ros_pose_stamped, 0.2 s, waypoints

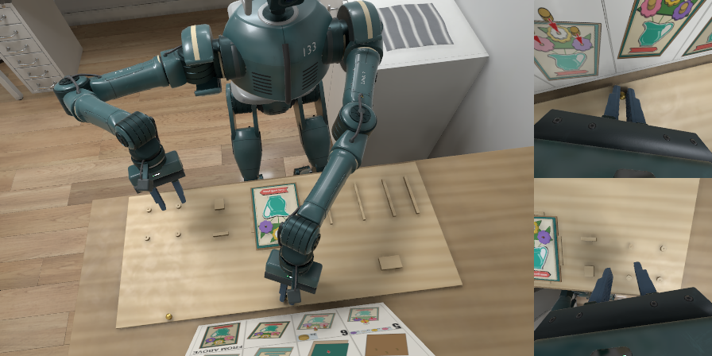R 402 -330 104, 30 7 -95, 22 -98 -1, 38. L 653 -95 24, 33 -18 -93, -47 -88 0, 12. Base. Camera 821 -126 851, -51 3 -86, 16 99 -5
right_pose: {position: {x: 0.4023, y: -0.3301, z: 0.1045}, orientation: {x: -0.982, y: -0.108, z: -0.155, w: 0.021}}
right_gripper: {position: 0.0382}
left_pose: {position: {x: 0.6526, y: -0.0951, z: 0.0237}, orientation: {x: 0.952, y: -0.238, z: 0.187, w: 0.047}}
left_gripper: {position: 0.0121}
base: {forward: 0.0000, left: 0.0000, turn_left: 0.000}

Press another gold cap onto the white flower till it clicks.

right_pose: {position: {x: 0.4026, y: -0.3301, z: 0.1045}, orientation: {x: -0.982, y: -0.108, z: -0.155, w: 0.021}}
left_pose: {position: {x: 0.6527, y: -0.0949, z: 0.0239}, orientation: {x: 0.952, y: -0.238, z: 0.187, w: 0.047}}
left_gripper: {position: 0.0000}
base: {forward: -0.0002, left: 0.0000, turn_left: 0.000}
